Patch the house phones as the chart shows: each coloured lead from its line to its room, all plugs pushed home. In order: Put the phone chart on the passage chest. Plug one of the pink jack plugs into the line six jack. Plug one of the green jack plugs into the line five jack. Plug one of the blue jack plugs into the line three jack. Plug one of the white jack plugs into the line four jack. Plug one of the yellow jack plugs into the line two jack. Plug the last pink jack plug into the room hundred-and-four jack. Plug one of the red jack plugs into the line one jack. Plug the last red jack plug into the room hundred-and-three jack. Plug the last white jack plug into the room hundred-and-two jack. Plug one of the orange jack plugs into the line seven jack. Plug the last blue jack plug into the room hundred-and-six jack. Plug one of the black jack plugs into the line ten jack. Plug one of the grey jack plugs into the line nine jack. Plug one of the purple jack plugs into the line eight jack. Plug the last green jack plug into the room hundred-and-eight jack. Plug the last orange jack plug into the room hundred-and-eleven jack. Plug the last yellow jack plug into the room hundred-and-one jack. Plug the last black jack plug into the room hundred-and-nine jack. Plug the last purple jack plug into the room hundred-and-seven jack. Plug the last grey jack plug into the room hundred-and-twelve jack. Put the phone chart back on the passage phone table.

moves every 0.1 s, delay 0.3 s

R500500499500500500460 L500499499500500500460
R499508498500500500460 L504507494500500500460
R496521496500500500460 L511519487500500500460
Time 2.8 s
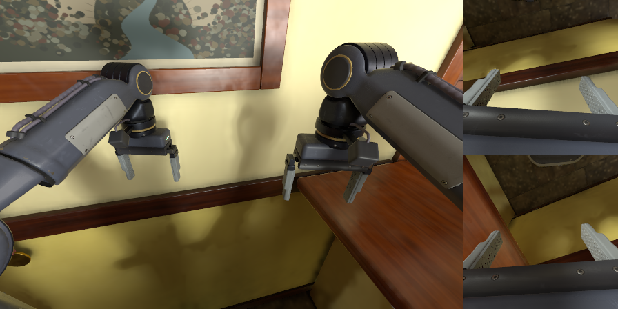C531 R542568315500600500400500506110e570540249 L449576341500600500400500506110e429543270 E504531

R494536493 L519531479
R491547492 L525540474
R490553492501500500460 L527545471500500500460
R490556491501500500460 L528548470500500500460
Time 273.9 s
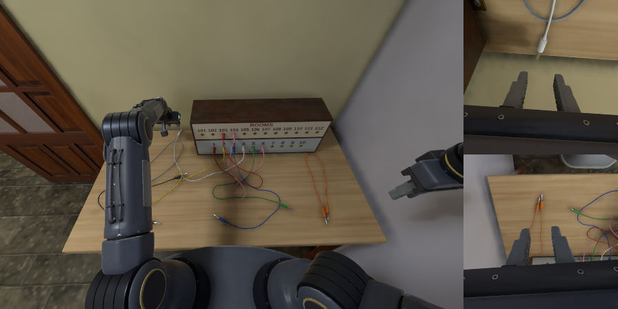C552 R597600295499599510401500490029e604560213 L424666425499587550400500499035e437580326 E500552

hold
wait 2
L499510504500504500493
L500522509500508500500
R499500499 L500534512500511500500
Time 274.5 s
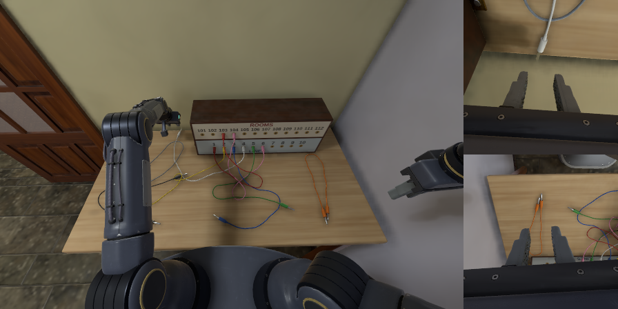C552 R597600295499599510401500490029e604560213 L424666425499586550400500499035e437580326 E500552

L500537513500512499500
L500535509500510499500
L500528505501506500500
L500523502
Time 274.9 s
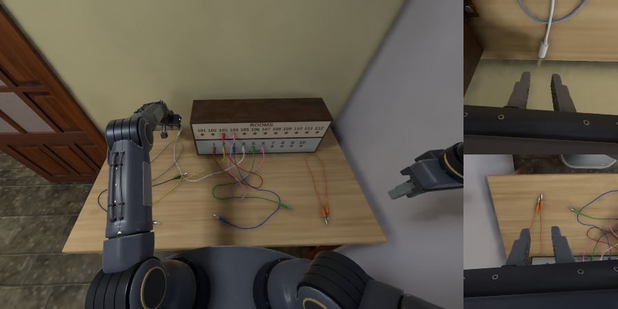C552 R597600295499599510401500490029e604560213 L424674428504587550400500508028e433589329 E500552

L499519500
L500511499
hold
hold
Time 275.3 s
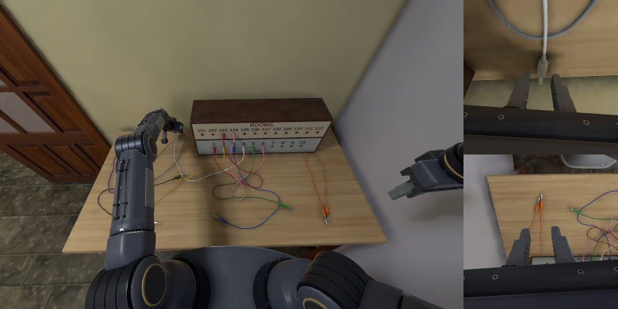C552 R597600295499599510401500490029e604560213 L424687431509587549402500518028e431604331 E500552

hold
L500499499500500500472
hold
hold
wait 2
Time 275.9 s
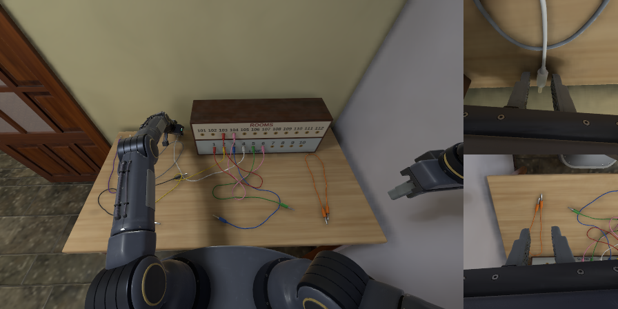C552 R597600295499599510401500490029e604560213 L424690431509586550402500518028e431607332 E500552

hold
hold
hold
L500487494
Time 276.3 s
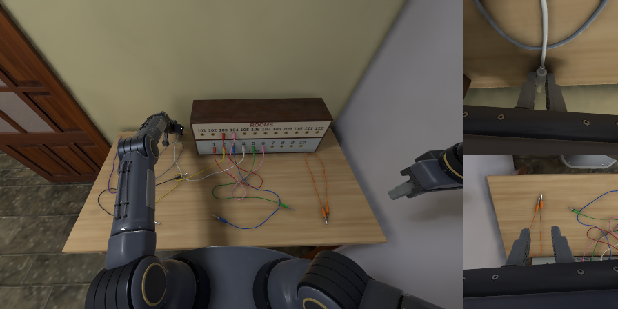C552 R597600295499599510401500490029e604560213 L424690431509586549402500518012e431607332 E500552

L500474488
L500463482
L502465474
L505472462
L509481449
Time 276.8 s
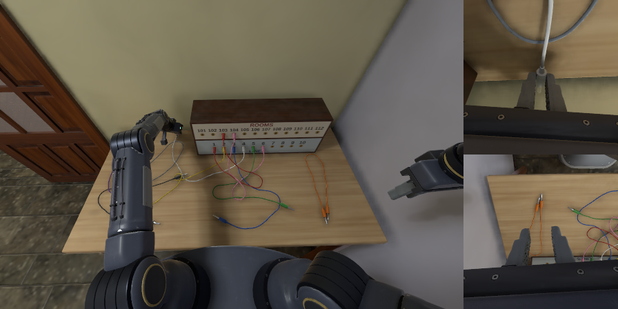C552 R597600295499599510401500490029e604560213 L424682427509586550402500518012e430594329 E500552

L510490441
L512493437499499500500
L511496437
L511496437
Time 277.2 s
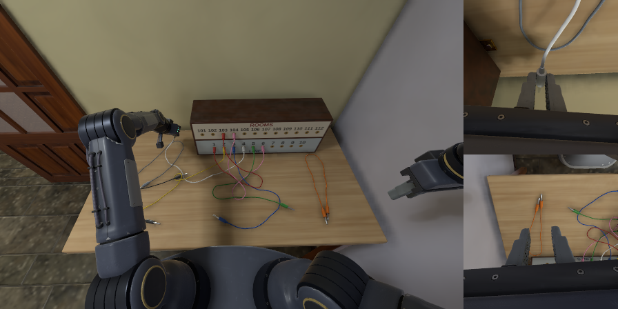C552 R597600295499599510401500490029e604560213 L427674412509586550402500518012e428577323 E500552

L512495437
L515494438499499499500
L523490444499497499500
L532485451499496500500
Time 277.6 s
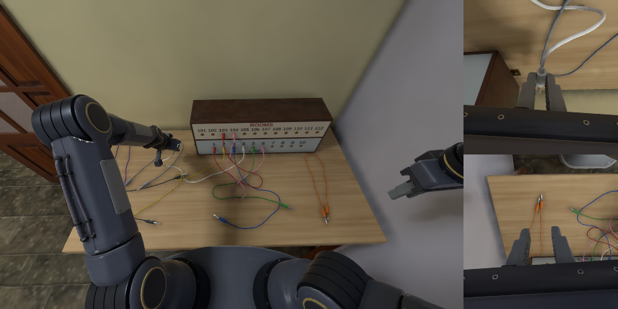C552 R597600295499599510401500490029e604560213 L432671386508586550401499517012e426560311 E500552

L541480464499494500500
L546478477500493500500
L548477490500493500500
L550475499500493501500
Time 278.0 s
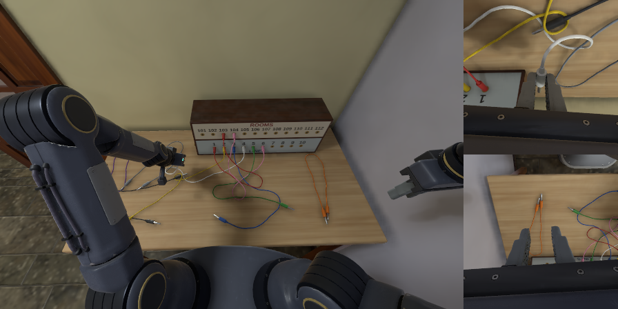C552 R597600295499599510401500490029e604560213 L443666365506586550401500513012e430548300 E500552

L549475510500493501500
L549475521500494500500
L540482529500496500500e557514491
L528490533e539518505
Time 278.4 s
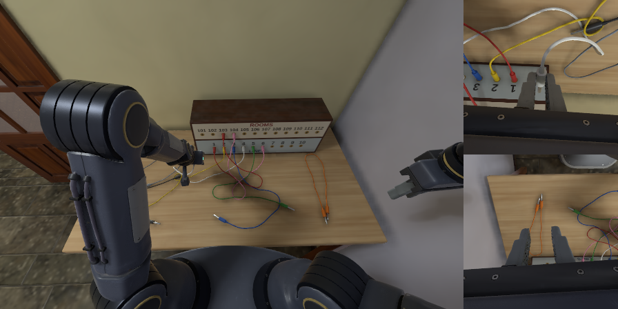C552 R597600295499599510401500490029e604560213 L462657362501587550400500502012e457540292 E500552

L515500532e521518515
L505507527500500499500
L500507517
L499503508
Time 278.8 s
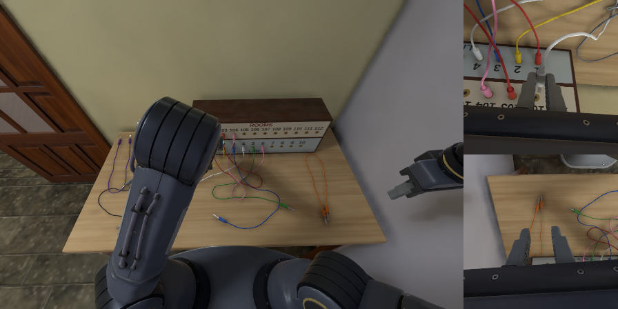C552 R596600295499599510401500490029e603560213 L477651374498587550400499497012e482545287 E500552

L499500501501500500500
hold
hold
hold
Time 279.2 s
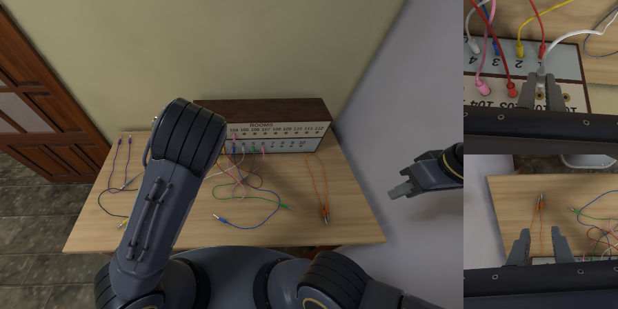C552 R596600295499599510401500490029e603560213 L478653381499587550400500497012e484550293 E500552

hold
hold
L498499502
L498499506
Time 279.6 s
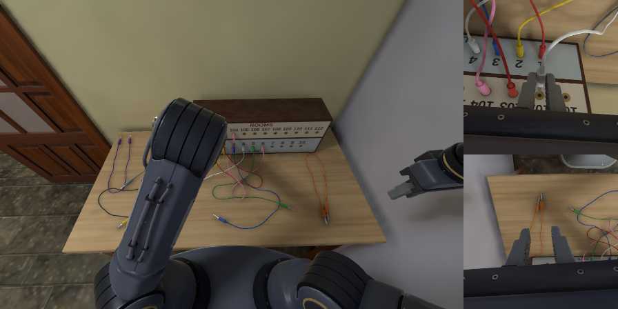C552 R597600295499599510401500490029e603560213 L478653381498587550400500497012e484550293 E500552

L498500507
L498500507
L499499506
L499499505
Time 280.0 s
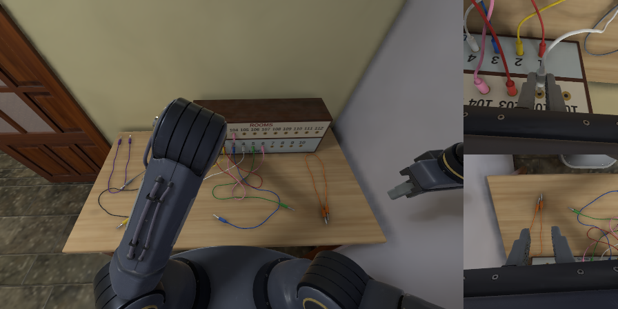C552 R597600295499599510401500490029e603560213 L478653383498587550400500497012e484551295 E500552

L499499503
L498499503
L499499502
hold
